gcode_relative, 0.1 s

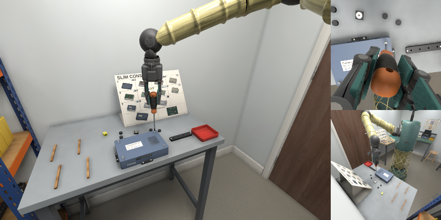R 761 -337 221, 0 -1 -100, -76 -65 1, 31. Base. Camera 329 110 472, 57 -70 -44, -77 -63 1

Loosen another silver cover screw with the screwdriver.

G91 G1 X0.8 Y0.7 Z-3.2 A-0.2 B-0.3 C-11.5 S21.6
